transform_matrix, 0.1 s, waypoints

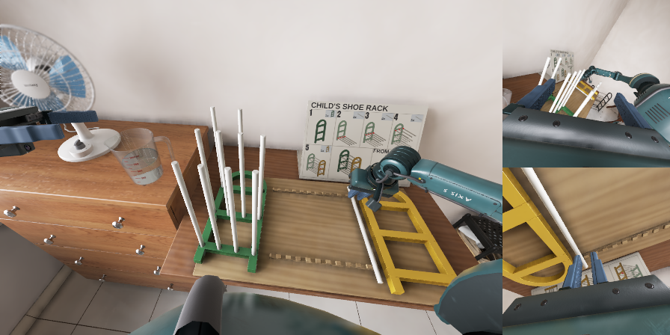R 454 -419 89, 33 -5 -94, 41 91 10, 17. L 462 224 410, 6 -100 -7, -95 -8 29, 110. Base. Camera 111 -16 582, 73 -14 -67, -19 -98 0
right matrix: -0.851 0.406 0.332 0.454 0.414 0.909 -0.049 -0.419 -0.322 0.096 -0.942 0.089; gripper: 0.017
left matrix: 0.292 -0.955 0.058 0.462 -0.049 -0.075 -0.996 0.224 0.955 0.288 -0.069 0.410; gripper: 0.110
base: 0.000 0.000 0.000

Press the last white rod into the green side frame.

right matrix: -0.862 0.348 0.369 0.449 0.335 0.937 -0.100 -0.431 -0.381 0.037 -0.924 0.078
left matrix: 0.292 -0.955 0.058 0.463 -0.050 -0.075 -0.996 0.224 0.955 0.288 -0.069 0.410
base: -0.001 0.000 0.000
